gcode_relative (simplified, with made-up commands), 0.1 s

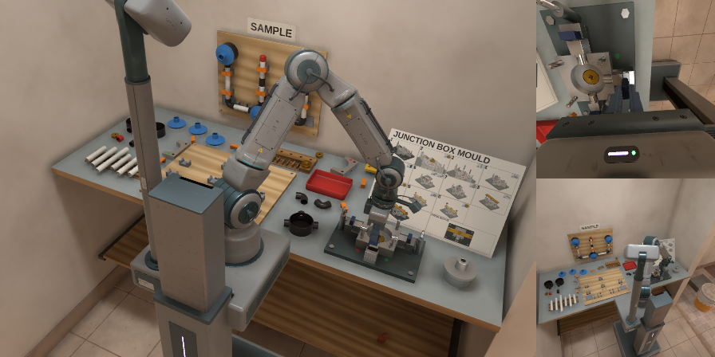R 280 -346 960, -1 1 -100, -100 -3 1, 11. Base. Camera -770 -468 1868, 74 33 -58, 43 -90 4

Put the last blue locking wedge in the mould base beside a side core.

G91 G1 X-0.1 Y-0.4 Z-1.0 A0.0 B0.0 C0.0 S0.2
